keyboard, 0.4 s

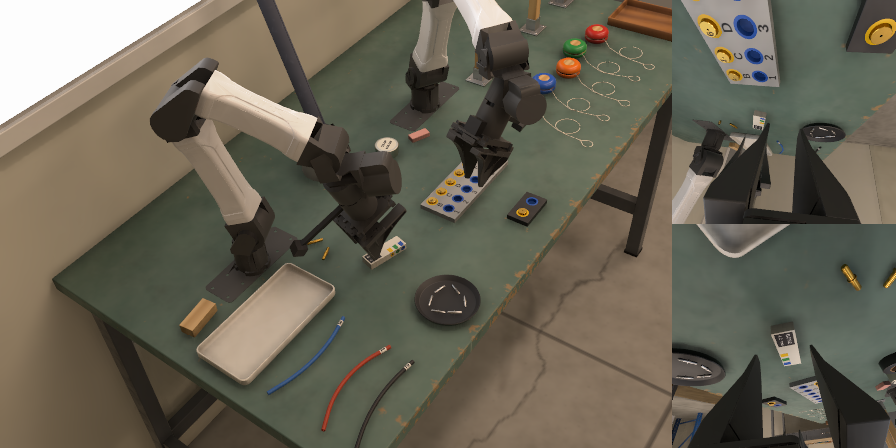R -43 1029 1007, 33 91 25, -58 -1 81, 54. L 173 979 1123, -46 82 -35, 63 2 -78, 31. Camera 1081, -6 69 72, 100 9 0

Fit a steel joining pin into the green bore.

R> d10 f30 w7 k1
